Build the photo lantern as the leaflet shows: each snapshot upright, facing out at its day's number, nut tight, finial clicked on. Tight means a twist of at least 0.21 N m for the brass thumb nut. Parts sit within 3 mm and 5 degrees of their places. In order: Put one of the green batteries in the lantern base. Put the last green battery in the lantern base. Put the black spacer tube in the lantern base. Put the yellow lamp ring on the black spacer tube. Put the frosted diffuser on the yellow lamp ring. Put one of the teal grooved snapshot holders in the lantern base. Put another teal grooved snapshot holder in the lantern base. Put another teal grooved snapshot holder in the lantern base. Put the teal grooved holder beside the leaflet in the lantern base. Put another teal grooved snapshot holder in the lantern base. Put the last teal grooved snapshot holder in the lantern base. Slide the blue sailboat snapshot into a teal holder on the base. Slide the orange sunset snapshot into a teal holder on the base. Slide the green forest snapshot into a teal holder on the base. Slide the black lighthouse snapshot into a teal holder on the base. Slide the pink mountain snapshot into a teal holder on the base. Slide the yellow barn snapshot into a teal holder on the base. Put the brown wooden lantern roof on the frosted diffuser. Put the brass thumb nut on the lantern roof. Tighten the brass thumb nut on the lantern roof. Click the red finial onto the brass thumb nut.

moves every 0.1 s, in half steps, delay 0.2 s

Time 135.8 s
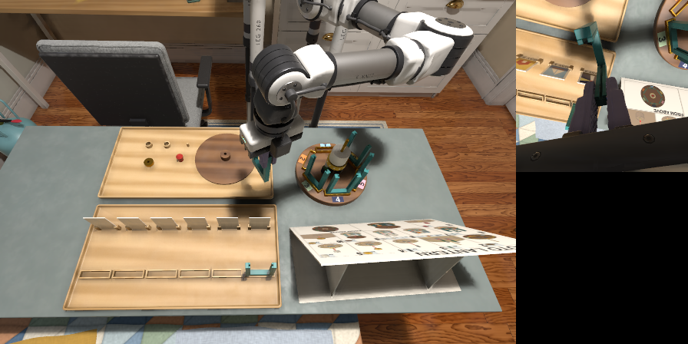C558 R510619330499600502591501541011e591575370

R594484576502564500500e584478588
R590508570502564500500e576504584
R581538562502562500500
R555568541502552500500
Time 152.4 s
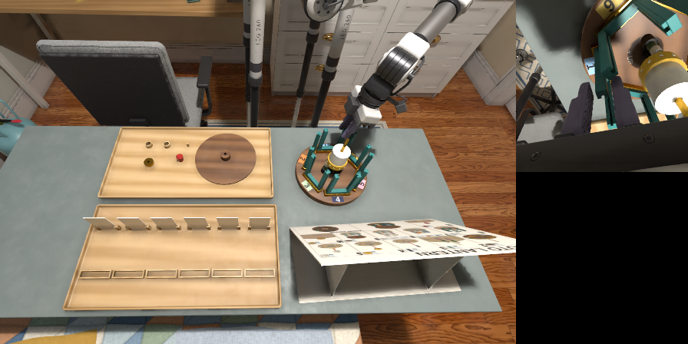C558 R567649375480598498505499400022e632569447

R471442477490548500500
R453458461488560502500
R439480450488566502500
R433498446486568500500
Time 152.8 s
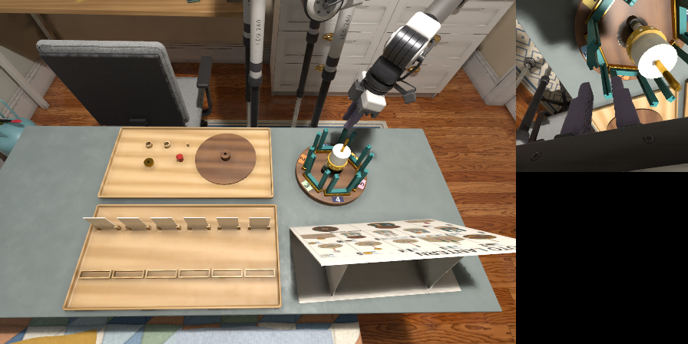C558 R564636373480598497485494401022e631565445

R433508446484568500500e485530396
R433508446484566500500
R433508446486566500500
R433508446486566500500
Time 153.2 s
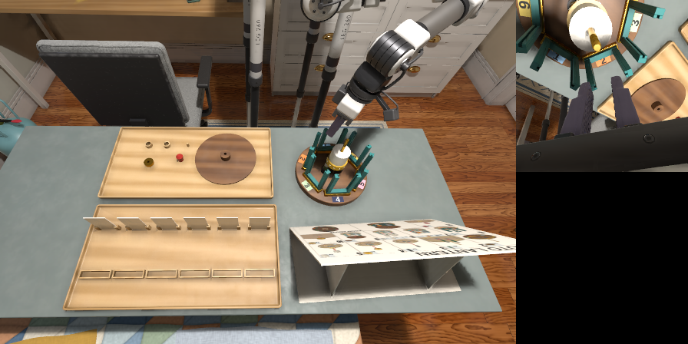C558 R551634362479598498440485421022e630569425

R433510446484566502500
R433508446484566502500
R433508446484566502500
R433508446484566500500
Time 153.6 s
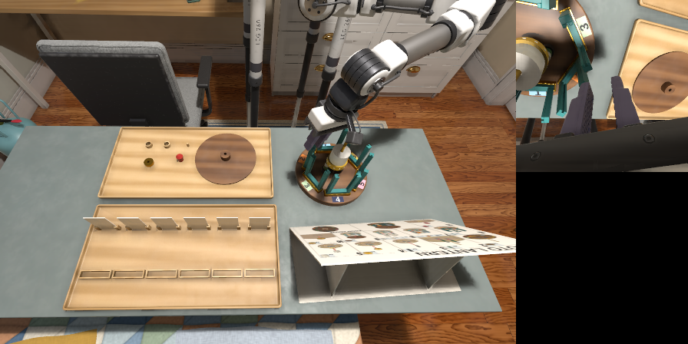C558 R537636350478598499410479461022e623574404

R433508446484566500500
R433508446484566500503
R435508446484566502500
R435508446484566502500
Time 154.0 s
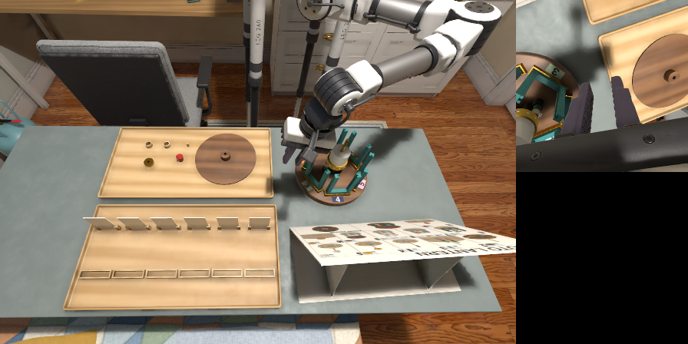C558 R523638339478597499403478510022e613578388

R433508446484566502500
R433508446484566502500
R433508446484566502500
R433508446484566500500
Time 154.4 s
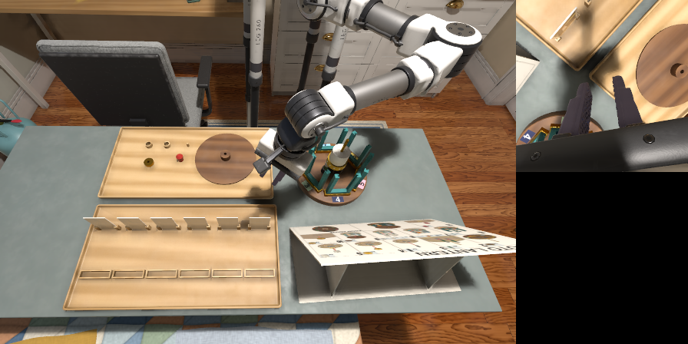C558 R508640327477597499420481557025e600582375

R433506446482566500500
R435508448482566502500
R443522455484564502500
R455538463486558502500
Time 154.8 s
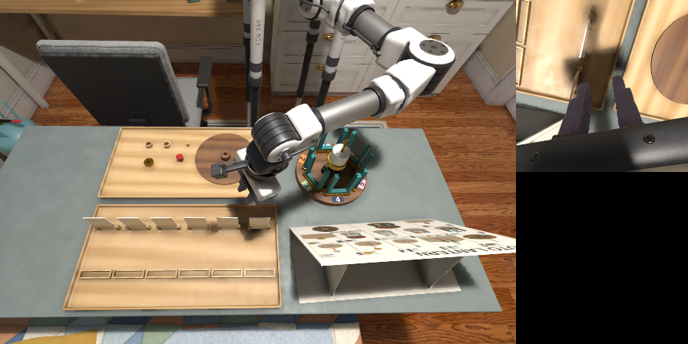C558 R494641316477597500456490589025e584585365

R473546477490538502500
R490546490494516502500
R500532498
R500514500
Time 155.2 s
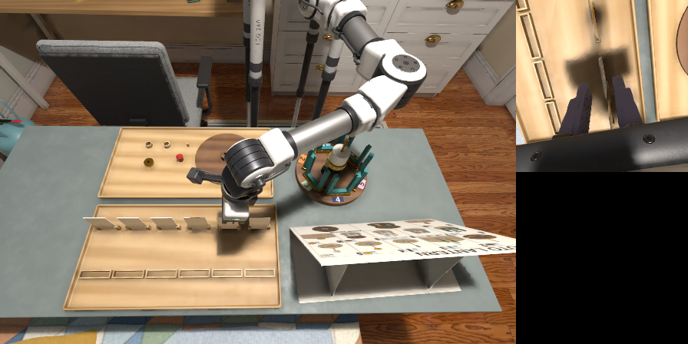C558 R484648308476597500495498600025e573590360

hold
R500500500
hold
hold
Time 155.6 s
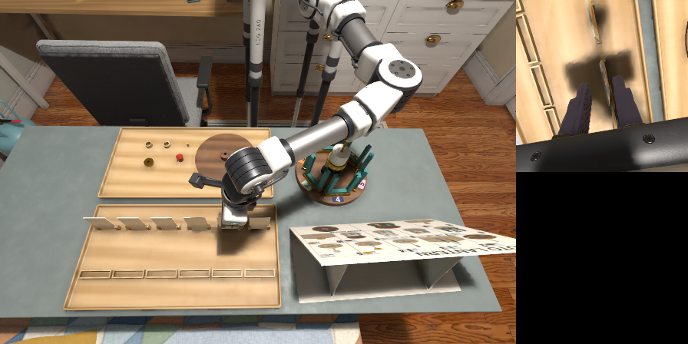C558 R484652308476597499496500600025e573592360

R502520502500502500500
R502538504500504500500
R502542504
R500534502
R500520500
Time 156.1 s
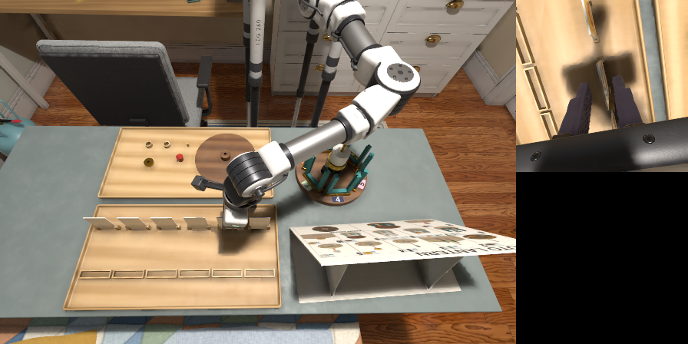C558 R485657308476597500498500600025e573594360

hold
hold
R500500500500500500475
hold
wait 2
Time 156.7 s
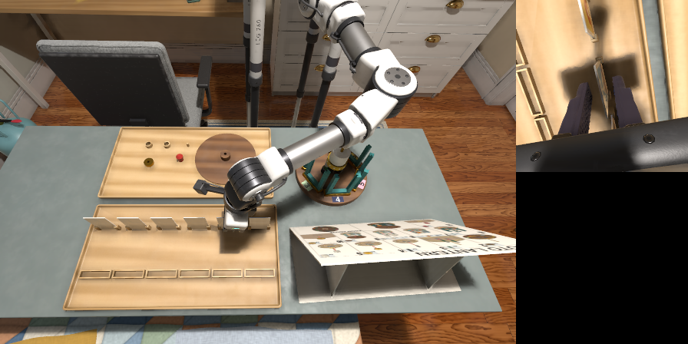C558 R485661308476597500498500600025e573597361

hold
hold
hold
hold
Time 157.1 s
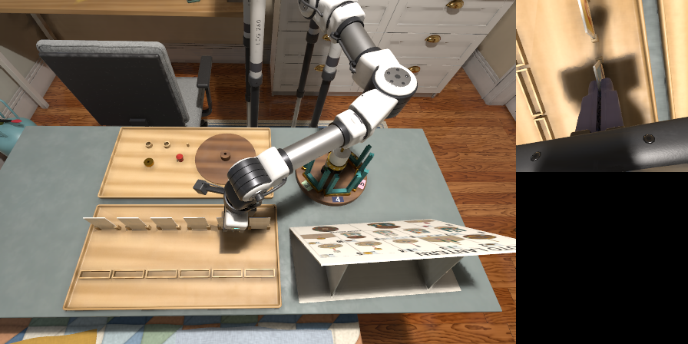C558 R485661308476597500498500600001e573597361

R500488500
R500474500
R500458500
R502448502
R506440518
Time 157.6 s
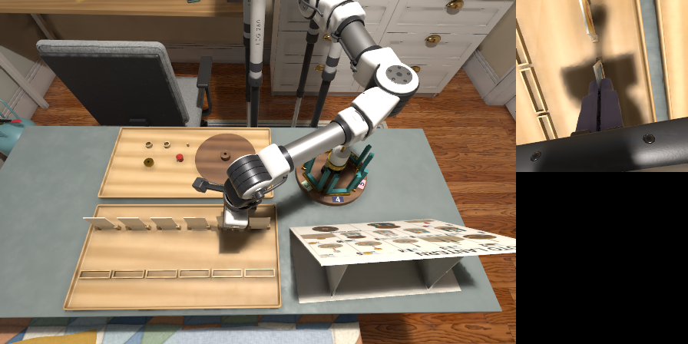C558 R485658308476597500498500600001e573595361

R509438538
R518448570e550476519
R526462601e563486528
R531470617502498500500
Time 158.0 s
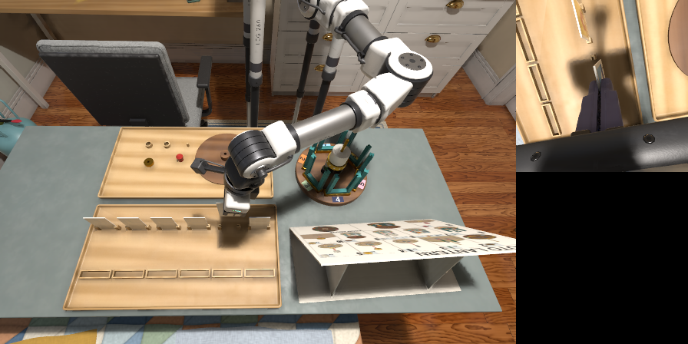C558 R486645314475597499498500600001e577589361

R533470621
R537470619
R543470617
R557468609
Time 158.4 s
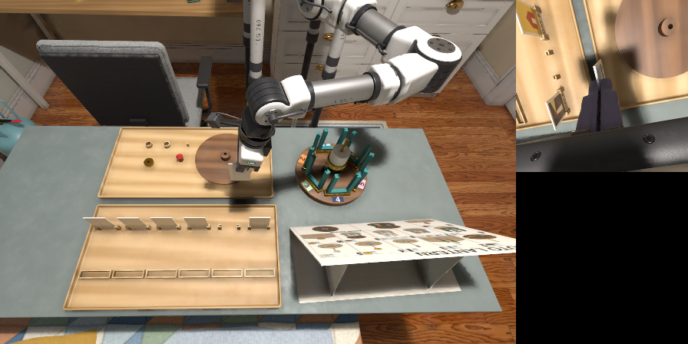C558 R493638339475597499497500600001e591585369

R572466600502498498500
R588466586
R600468570
R611468551
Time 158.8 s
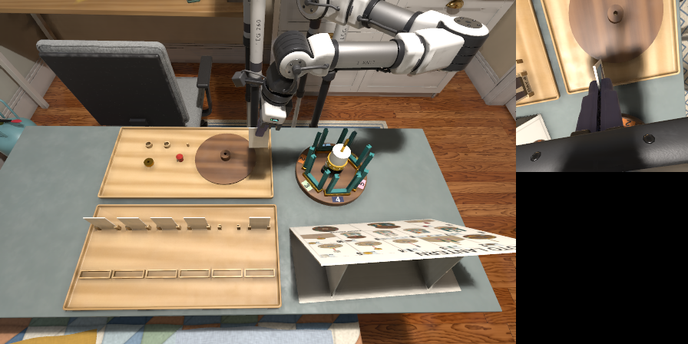C558 R506631361476597499496500600001e606581380

R617468537502500500500e581518624
R619470525
R620472517502498500500
R614474513
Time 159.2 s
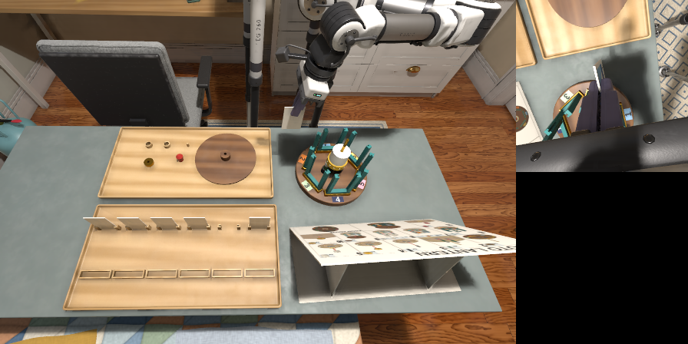C558 R529624371476597499495500600001e624581404

R604476511
R590488508
R574502506
R548522503
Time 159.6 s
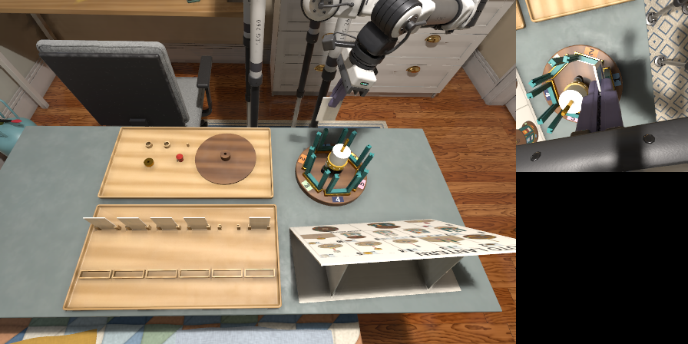C558 R552619374476597499495499600001e633586429

R522536501
R506528500
hold
R500502500
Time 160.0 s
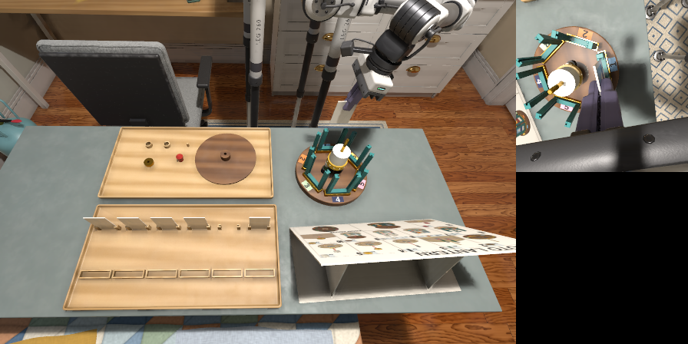C558 R561624375476597500495499600001e634591439

hold
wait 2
R500512500498498502500
R500522500
R500518500498498502500
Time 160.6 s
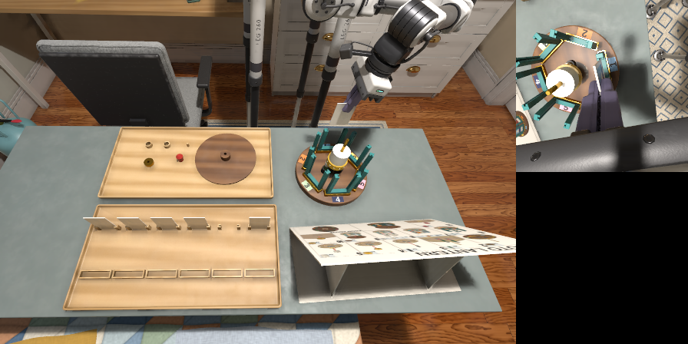C558 R561625375476597500495499600001e634592439

R500508500
hold
hold
hold
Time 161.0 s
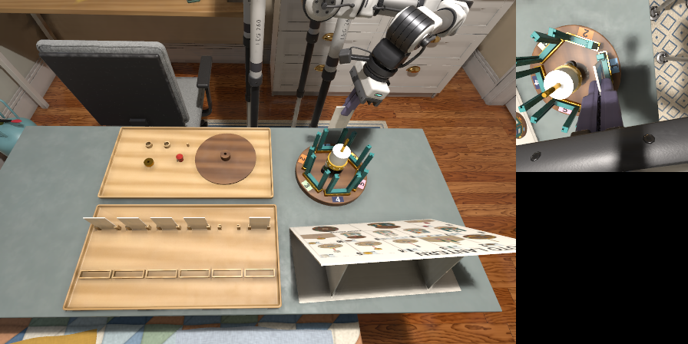C558 R561628375475597498493500600001e634595441

R500502498
R500506498
R500506500
R502506500
R502508500
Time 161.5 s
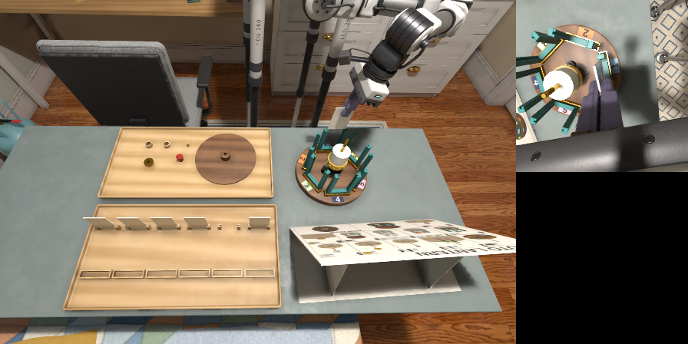C558 R561629375475597498493500600001e634595441

R500510500
hold
R500502500
hold
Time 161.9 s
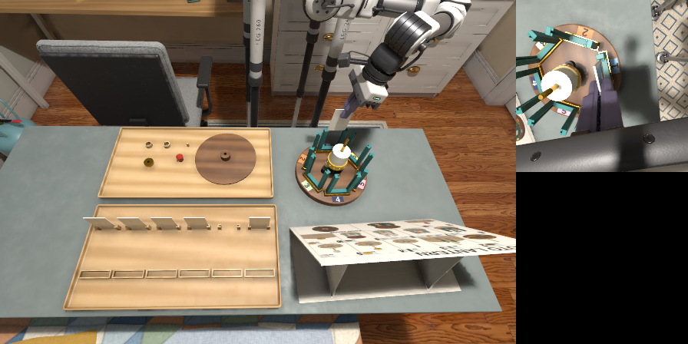C558 R561631375475597498493500600001e634596442

hold
R500520500
R500540500
R500550500
R500554500
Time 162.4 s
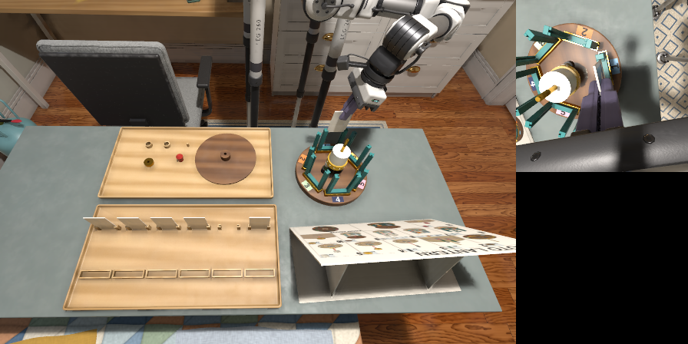C558 R561634375475597498493500600001e634597442

R500556500
R500552500
R500544500
R500536500
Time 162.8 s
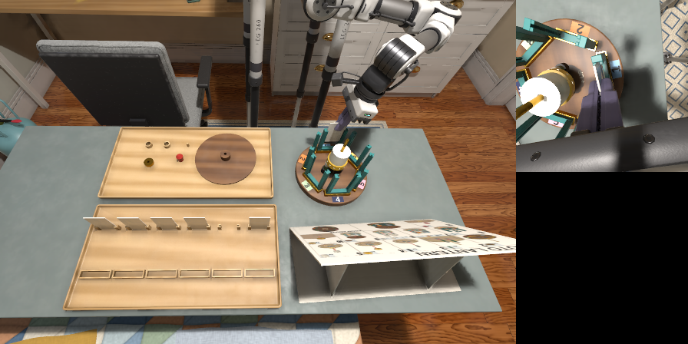C558 R561645375475597498493500600001e633603444

R500524500
R500514500
R500508500
hold
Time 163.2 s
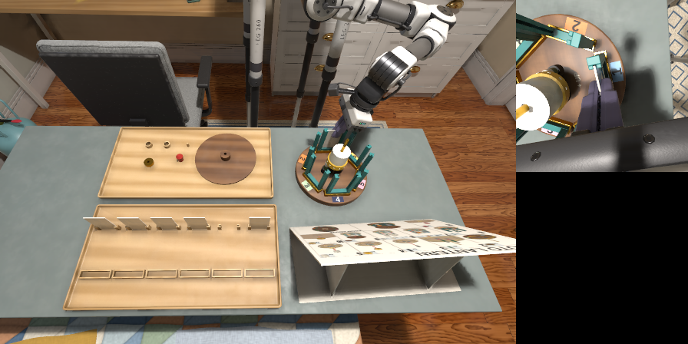C558 R561652375475597498493500600001e632607445

hold
R500500500
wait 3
R500500500
hold
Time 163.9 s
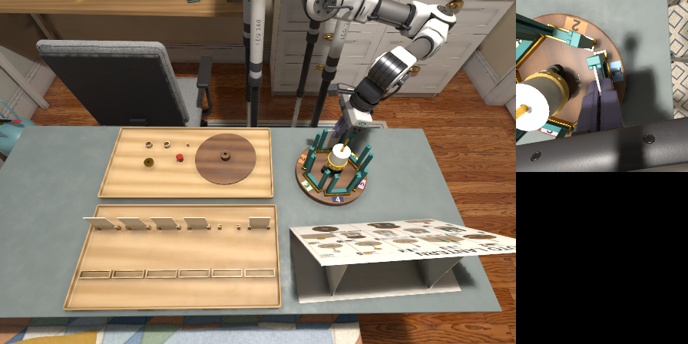C558 R561652375475597498493500600001e632607445

hold
hold
R500500500500500500515
R500500500500500500513
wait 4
R500496500
R500480500
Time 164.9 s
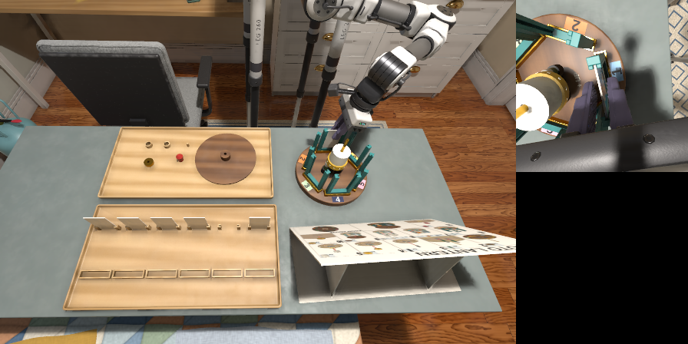C558 R561652375475597498493500600014e632607446

R500462500
R500452500
R500452500
R500470500
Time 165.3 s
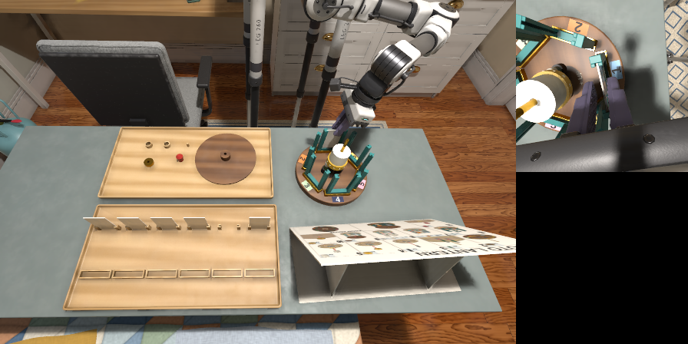C558 R561646375475597498493500600014e633604445

hold
hold
hold
hold
B500500499
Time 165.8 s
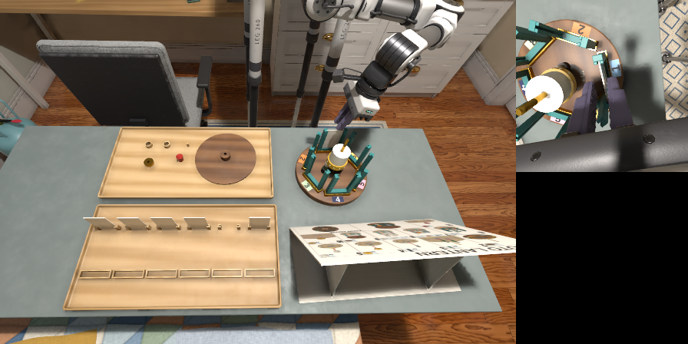C558 R561641375475597498493500600014e633601444

B500500490
B500500476
B500500459
B500500446
B500500437
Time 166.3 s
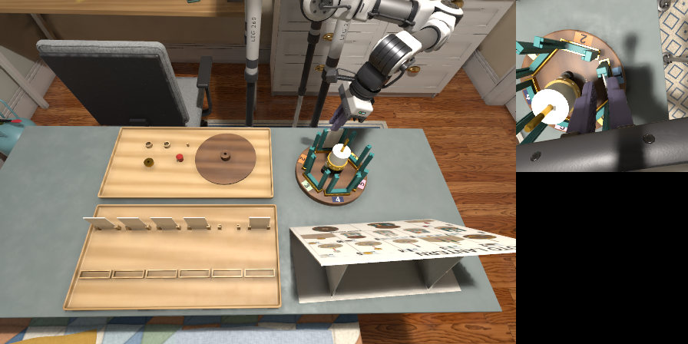C558 R555641374475597499498500600014e632601441

B500500433
B500500432
B500500436
B500500446
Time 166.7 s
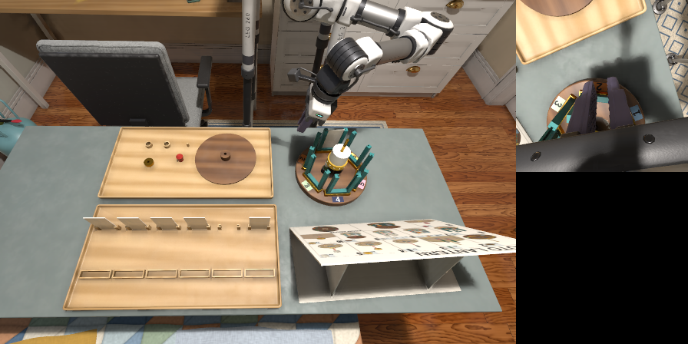C558 R530641372475597504517500599014e619601425

B500500459
B500500474
B500500489
hold
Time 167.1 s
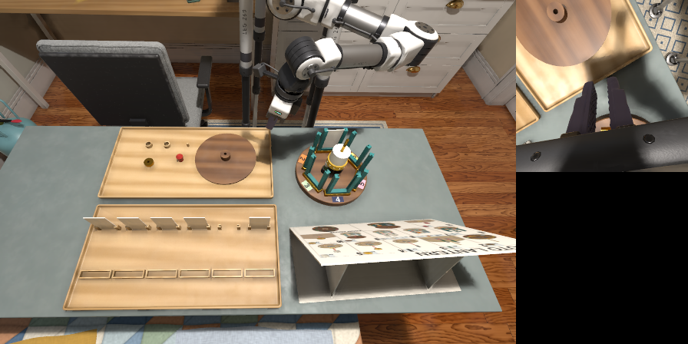C558 R510641374476597507531500595014e604601412

hold
hold
hold
R471500481500498500500
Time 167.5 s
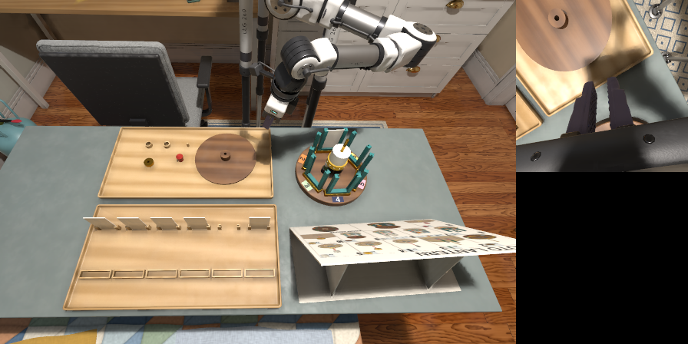C558 R509641375476597508532500595014e603601411

R441500463500494500500
R417502446500492500500
R406502440499492498503
R398502436499490498500
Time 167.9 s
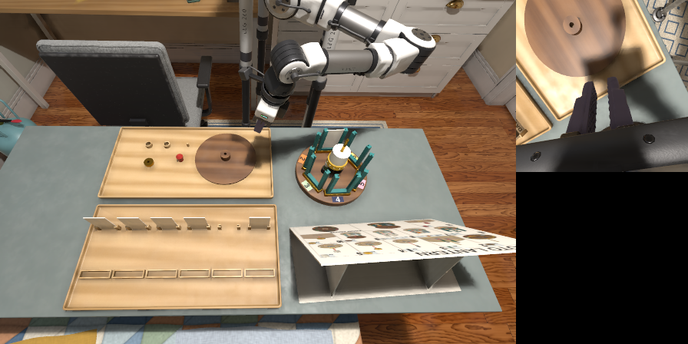C558 R501641370476597507529500596014e599600403

R396500435500490500504
R395500433498490501500
R395500433498490501500
R395502433498490501500
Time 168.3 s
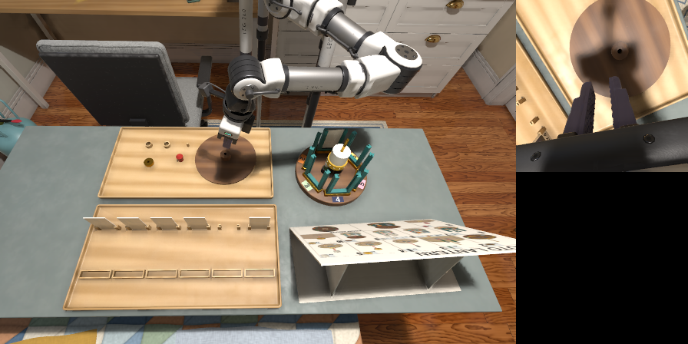C558 R480642356477597506523499597018e582597381

R397502432498490501500e399498442
R397502432498490501500
R395500433500488500504
R394500431498488501500
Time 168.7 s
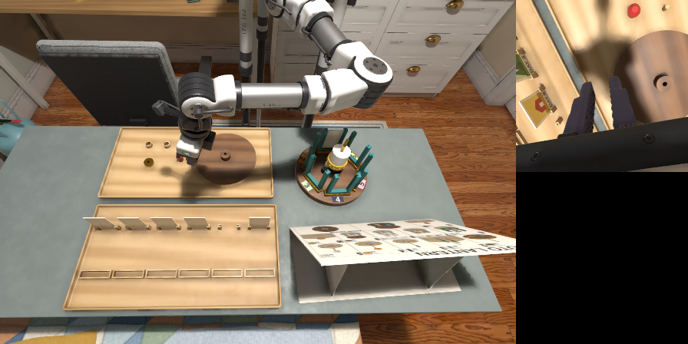C558 R458642342477597504516500599018e561595366

R394500431498490501505
R397502432498490501500
R397502432498490501500
R397502432498490501500
